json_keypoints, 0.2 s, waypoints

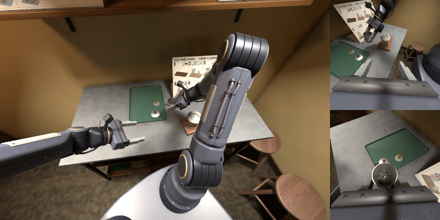R 426 -381 146, 56 40 -73, 59 -81 1, 56. L 333 -119 238, -10 -84 -53, -99 11 0, 79. Base. Camera 32 -46 765, 49 -36 -80, -59 -80 0
{"right": {"points": [358.6, -428.4, 233.0, 403.4, -350.3, 145.1, 447.9, -411.6, 145.9]}, "left": {"points": [344.7, -17.6, 301.3, 284.1, -113.3, 238.1, 382.0, -124.5, 238.0]}, "base": [0.0, 0.0, 0.000]}

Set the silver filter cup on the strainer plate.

{"right": {"points": [314.5, -458.9, 239.1, 355.9, -379.9, 151.3, 401.0, -434.8, 151.9]}, "left": {"points": [344.7, -17.6, 301.2, 284.2, -113.3, 238.0, 382.1, -124.5, 238.0]}}
